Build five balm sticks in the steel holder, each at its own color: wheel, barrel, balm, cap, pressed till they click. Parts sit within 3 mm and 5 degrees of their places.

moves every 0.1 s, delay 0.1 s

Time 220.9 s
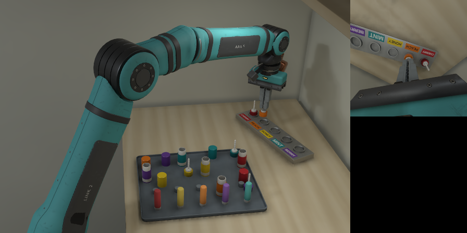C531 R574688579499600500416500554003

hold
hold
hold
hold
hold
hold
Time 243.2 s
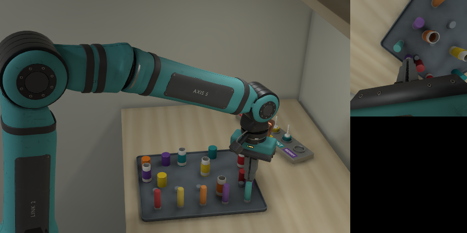C531 R550695497500600500412500547003

R515467515500497500500
R522474522500497500500
R528481528500497500500
R532488532500496500500
R535495535501496500500
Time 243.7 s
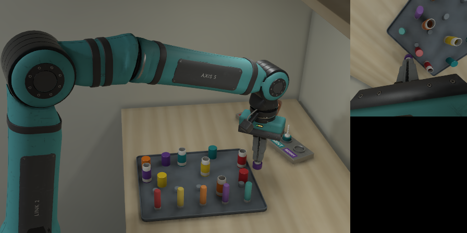C531 R555684502500600500410500544003

R538500537501496500500
R540504539501496500500
R542507542500496500500
R544509543500496499500
R546510545500496499500
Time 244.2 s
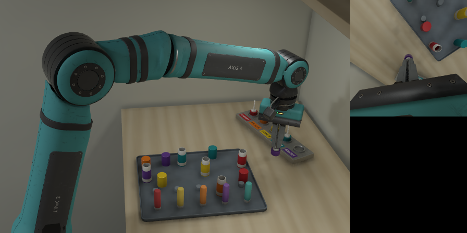C531 R572683518499600500408499538003

R546511545501495499500
R543511542501495500500
R537511537501496500500
R527512526500497500500
R516512517
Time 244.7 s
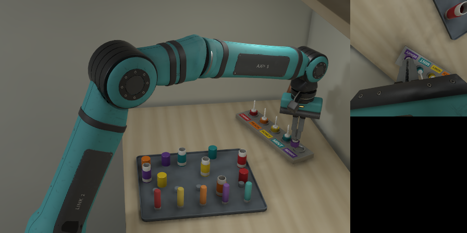C531 R591688535499600500405499532003

R507509508500499499500
hold
hold
hold
hold
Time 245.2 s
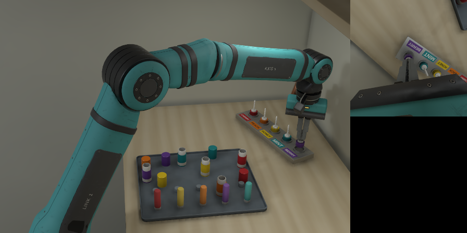C531 R595692540500600500405500531003

R500503500
R500507500
R500511500
R499510499
R499507499
hold
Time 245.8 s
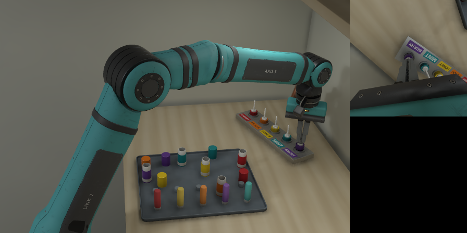C531 R595695540500600500405500531003

hold
hold
R499499499500500500534
hold
hold
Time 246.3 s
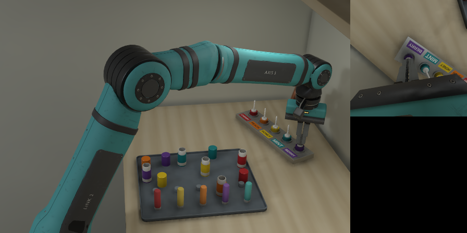C531 R595696540500600500405500531014

hold
R499494499
R499486500
R498477499
R496468499
